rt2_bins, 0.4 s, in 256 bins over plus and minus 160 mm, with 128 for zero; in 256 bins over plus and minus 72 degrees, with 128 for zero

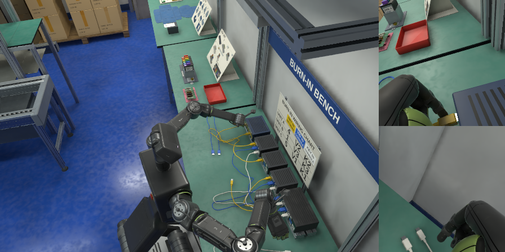R 424 -403 170, 16 0 -99, -1 -100 0, 12, tips 15 28 124, 15 66 126, 6 43 74, -10 40 66, -21 39 60. L 662 378 75, 36 0 -93, -4 -100 -1, 0, tips 14 -37 123, 16 -59 125, 7 -45 63, -10 -43 56, -21 -41 51. Base. Camera -92 -847 1498, 21 68 -70, 93 -37 -8

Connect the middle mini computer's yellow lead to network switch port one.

0 128 128 128 128 128 128 225 128 128 128 128 128 128 128 128 128 128 128 128 128 128 128 129 128 128 128 127 130 255 128 128 128 128 128 128 128 128 128 128 128 128 128 128 128 128 128 128
